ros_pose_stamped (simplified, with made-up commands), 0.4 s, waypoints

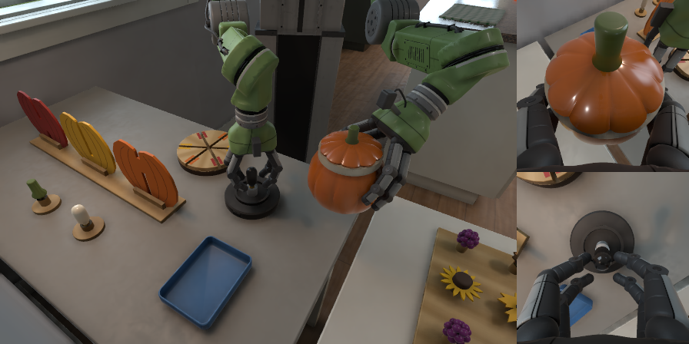R 441 -93 82, 0 0 -100, -28 96 0, 31, tips 18 -24 147, 18 24 146, -18 24 146, -18 -23 146. L 510 90 172, 29 -63 -72, -90 -43 0, 122, tips 18 69 147, 18 -69 146, -18 -67 147, -18 67 147. Base. Camera 923 -36 528, -75 -7 -66, -9 100 0
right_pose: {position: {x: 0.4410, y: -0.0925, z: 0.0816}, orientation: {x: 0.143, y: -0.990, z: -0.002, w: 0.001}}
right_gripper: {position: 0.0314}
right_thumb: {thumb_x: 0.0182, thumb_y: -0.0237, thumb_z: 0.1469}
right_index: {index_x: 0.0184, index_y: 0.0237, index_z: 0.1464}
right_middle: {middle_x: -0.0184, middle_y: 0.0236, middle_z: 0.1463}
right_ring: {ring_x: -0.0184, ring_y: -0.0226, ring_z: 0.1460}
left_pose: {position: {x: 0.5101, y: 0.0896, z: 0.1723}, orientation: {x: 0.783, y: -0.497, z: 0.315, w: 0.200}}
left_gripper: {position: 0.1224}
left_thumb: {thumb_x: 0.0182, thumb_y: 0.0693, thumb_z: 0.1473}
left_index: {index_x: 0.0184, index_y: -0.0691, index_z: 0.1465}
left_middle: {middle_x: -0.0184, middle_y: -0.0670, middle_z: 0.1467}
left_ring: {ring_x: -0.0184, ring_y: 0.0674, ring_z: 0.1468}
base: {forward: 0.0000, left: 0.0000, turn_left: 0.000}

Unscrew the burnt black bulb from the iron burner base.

right_pose: {position: {x: 0.4391, y: -0.1071, z: 0.0821}, orientation: {x: -0.278, y: -0.961, z: -0.002, w: 0.000}}
right_thumb: {thumb_x: 0.0182, thumb_y: -0.0235, thumb_z: 0.1468}
right_index: {index_x: 0.0184, index_y: 0.0243, index_z: 0.1463}
right_middle: {middle_x: -0.0184, middle_y: 0.0237, middle_z: 0.1463}
right_ring: {ring_x: -0.0184, ring_y: -0.0226, ring_z: 0.1461}
left_pose: {position: {x: 0.5097, y: 0.0898, z: 0.1740}, orientation: {x: 0.783, y: -0.497, z: 0.316, w: 0.200}}
left_gripper: {position: 0.1076}
left_thumb: {thumb_x: 0.0163, thumb_y: 0.0492, thumb_z: 0.1513}
left_index: {index_x: 0.0204, index_y: -0.0222, index_z: 0.1484}
left_middle: {middle_x: -0.0164, middle_y: -0.0275, middle_z: 0.1493}
left_ring: {ring_x: -0.0164, ring_y: 0.0251, ring_z: 0.1488}
base: {forward: 0.0001, left: 0.0000, turn_left: 0.000}
